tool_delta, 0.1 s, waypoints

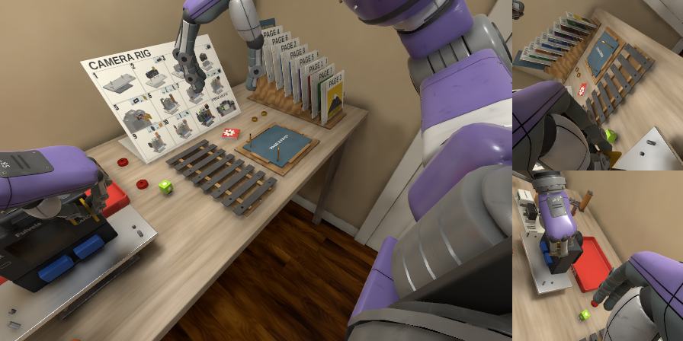R -45 114 307, 0 100 0, -100 0 -1, 59, tips 15 9 124, 21 84 125, 4 84 125, -13 84 121. L -246 253 194, -28 92 27, -63 4 -78, 0, tips 14 -39 124, 23 -52 125, 6 -53 125, -10 -44 55. Base. Head -50 43. Camera 434, 0 68 73, 100 0 0

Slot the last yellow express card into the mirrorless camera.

R500499500500500500499t500500500i500500500m500500500r500500500 L499501501501492500500t502482492i498510496m500508495r500500500 B500500500 E501500
